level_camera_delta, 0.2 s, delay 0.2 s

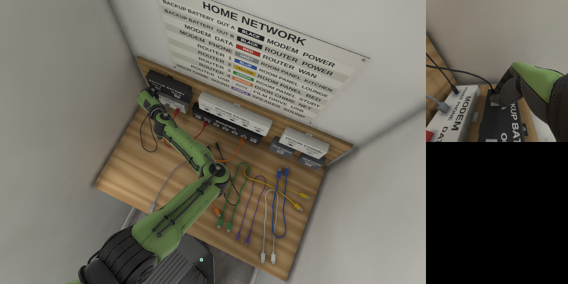R -251 1062 556, 16 62 77, -90 -22 37, 0, tips 18 36 124, 16 57 126, 7 45 63, -10 44 55. Base. Camera 2063, -1 95 31, 100 1 0

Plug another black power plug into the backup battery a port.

R502501503500500500501t501527489i505472486r500500500 B500500500
